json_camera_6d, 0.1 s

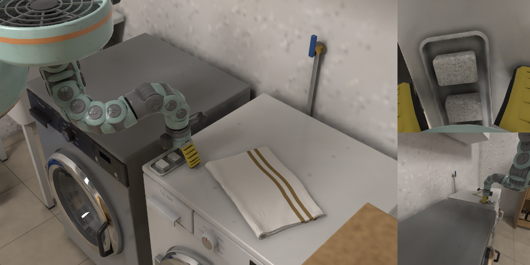R -53 68 1454, 5 75 66, 69 45 -56, 77. Camera 958, -1 -79 -62
{"arm": {"position": [-0.053, 0.068, 1.454], "rotation": [0.719, -0.489, 0.493, 0.693, 0.451, -0.563], "gripper": 0.077}}

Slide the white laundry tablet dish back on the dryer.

{"arm": {"position": [-0.053, 0.068, 1.454], "rotation": [0.719, -0.489, 0.493, 0.693, 0.451, -0.563], "gripper": 0.047}}
